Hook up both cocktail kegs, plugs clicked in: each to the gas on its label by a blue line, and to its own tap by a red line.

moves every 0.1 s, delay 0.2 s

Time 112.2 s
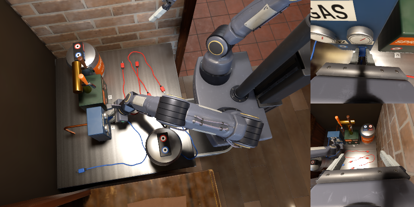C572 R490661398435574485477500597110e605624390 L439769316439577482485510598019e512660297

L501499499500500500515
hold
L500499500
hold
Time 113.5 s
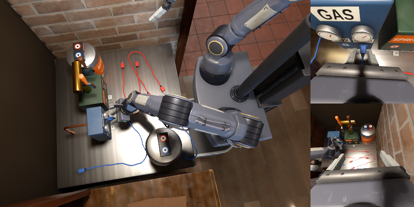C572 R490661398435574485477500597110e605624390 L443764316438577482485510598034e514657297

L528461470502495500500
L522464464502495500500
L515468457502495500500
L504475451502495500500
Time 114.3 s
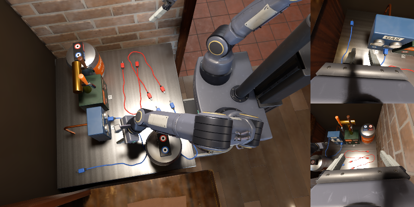C572 R490661397435574485477500597110e605624390 L453740282440578479473505596040e536635275

L463516462502499501500
L461521466
L461523471501500501500
L459526474501500502500
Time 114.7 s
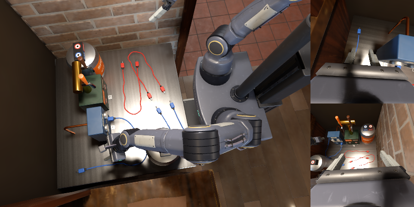C572 R490661397435574485477500597110e605624390 L440745268440578480471503596040e530642270

L459528477501501502500
L460530481501502501500
L462531483501502501500
L468530487
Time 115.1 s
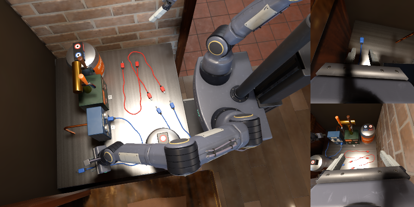C572 R490661397435574485477500597110e605624390 L420758256439577482472501596040e517663260

L476525493
L483520498
L488515501
L494509501
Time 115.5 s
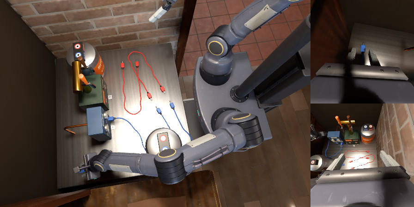C572 R490661397435574485477500597110e605624390 L410769252439577483473500596040e512678257

hold
hold
hold
hold
hold
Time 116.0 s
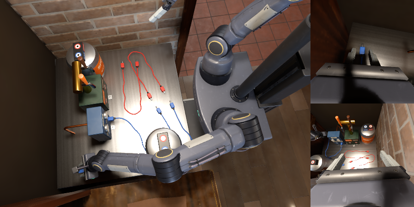C572 R490661397435574485477500597110e605624389 L407772252438577483473500596040e510685257

hold
hold
L501498501
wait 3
L499507500
L496515500
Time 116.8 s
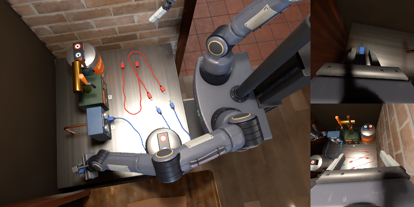C572 R490661397435574485477500597110e605624390 L407772252438577483473500596040e510685257

L495519499
L495517498
L496515499
L497511500
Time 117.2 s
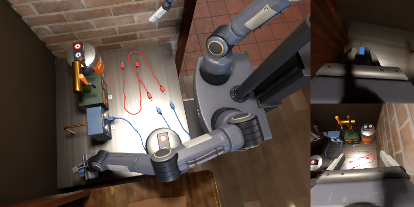C572 R490661397435574485477500597110e605624390 L406777252438577483473500596040e508691258

L499506500
hold
L501499500
L501499500501500500460
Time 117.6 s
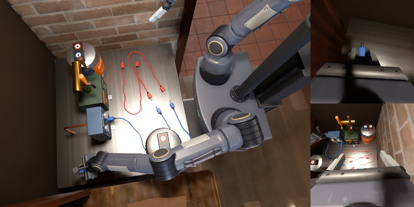C572 R490661397435574485477500597110e605624390 L404782251438577483473500596040e507697259

hold
hold
hold
hold
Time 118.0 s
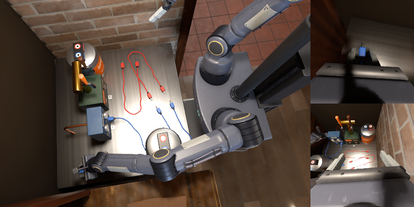C572 R490661397435574485477500597110e605624390 L404783251438577483473499596040e508697258

hold
hold
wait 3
L503489502
L507477503499501500500
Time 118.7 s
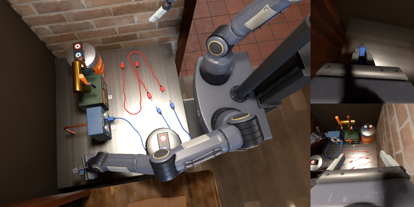C572 R490661397435574485477500597110e605624389 L404783251438577483473499596019e508697258

L514465506495503499500
L521461508491504497500
L524464509487506495500
L525472508485507493500e507460518
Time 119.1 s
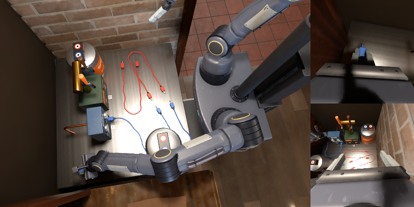C572 R490661397435574485477500597110e605624389 L408772253438577482476504597019e510681259

L526476508484508492500e507465519
L526477509484508492500
L527479508484508491500
L527480508484508491500
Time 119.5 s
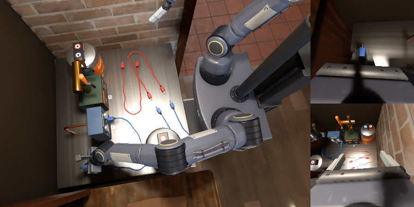C572 R490661397435574485477500597110e605624389 L417762256443577473486523596019e512669264

L527482507485508490500
L527483508486508490500
L528484508486509489500
L528484508486509489500
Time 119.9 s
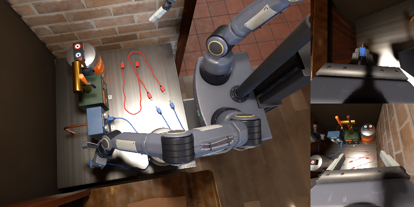C572 R490661397435574485477500597110e605624390 L429753259450577461504548588019e518656271

L528484507486509489500
L528485507487509489500
L528485508488510488500
L528485508489510488500
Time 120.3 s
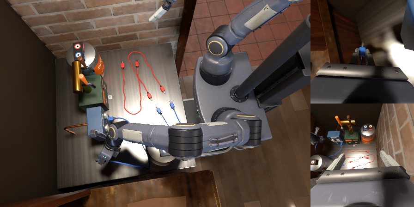C572 R490661397435574485477500597110e605624390 L439747262455576453521561577019e521650274

L528485507489510488500
L528486507489510487500
L527487507489510487500
L528486507489511487500
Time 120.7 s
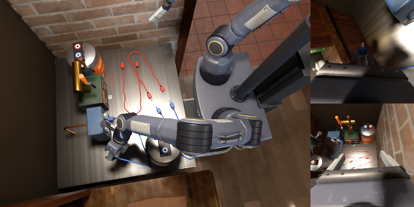C572 R490661397435574485477500597110e605624390 L450741266460574446543567561019e527643276

L528486506490511488500
L528486506490511488500
L528486506490511487500
L527486506491511487500
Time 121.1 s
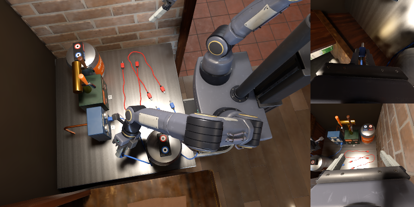C572 R490661397435574485477500597110e605624390 L463735269465572440566564540019e533637278

L527485506491512487500
L527485505491512487500
L528486505491511487500
L527486505491511487500
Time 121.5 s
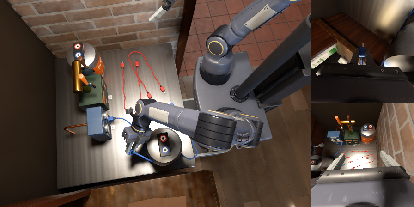C572 R490661397435574485477500597110e605624390 L473730271468570437580556521019e538633278

L527485505491512487500
L527485504492512487500
L527485504492512487500
L526485503492512487500
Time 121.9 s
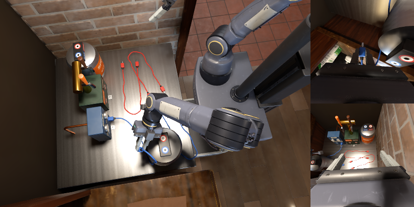C572 R490661398435574485477500597110e605624390 L484724273469568433591541500019e545629277

L526484503492512487500
L526483502492512487500
L528483501492511487500
L529485499493510488500
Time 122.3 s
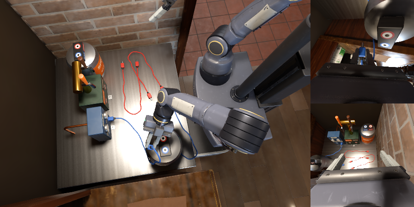C572 R490661398435574485477500597110e605624390 L495717275470566431595522479019e554625276

L527494495495508491500
L523505493496505494500
L514514494498502497500
L505517497
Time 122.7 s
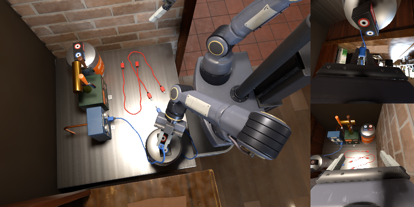C572 R490661398435574485477500597110e605624390 L506712275470564430593503463019e563623273

L501511499
L501504500
hold
L501499500500500500500
